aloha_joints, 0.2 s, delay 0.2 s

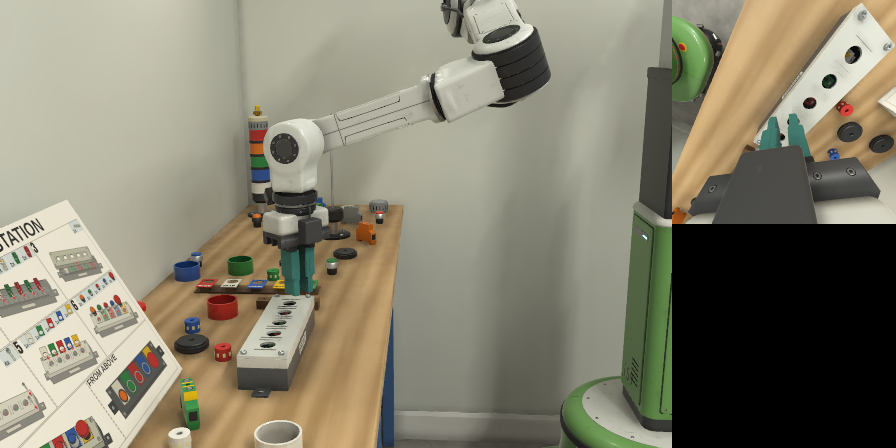R joints -100 76 113 106 110 72 31, 628 387 102, 0 -1 -100, 69 72 0, 15. Torso joints 540. Base. Camera 435 1451 459, 12 -97 -23, -99 -12 -3
[-1.739, 1.332, 1.977, 1.850, 1.921, 1.259, 0.547, 0.16, 0.540, 0.000, 0.000, 0.000]

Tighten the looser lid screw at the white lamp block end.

[-1.755, 1.255, 1.886, 1.777, 1.954, 1.344, -0.136, 0.16, 0.540, 0.000, 0.000, 0.000]
